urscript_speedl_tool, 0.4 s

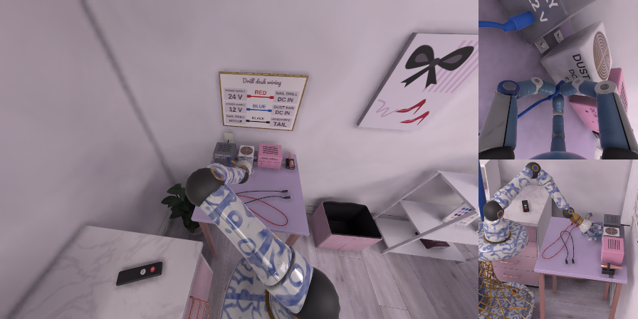R 35 706 641, 12 60 79, 90 -41 18, 9, tips 0 -13 132, 10 6 132, -11 7 132. Base. Head 4 46. Camera 743, 0 72 70, 100 0 0

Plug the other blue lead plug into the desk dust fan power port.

speedl(in_tool([-0.001, 0.004, 0.007, 0.00, 0.00, 0.00]), a=5)
rq_move(255)
set_thumb([0.000, -0.003, 0.002])
set_index([-0.005, -0.004, -0.006])
set_middle([0.000, 0.003, 0.002])
set_base([0.000, 0.000, 0.000])
set_head([0.00, 0.00])
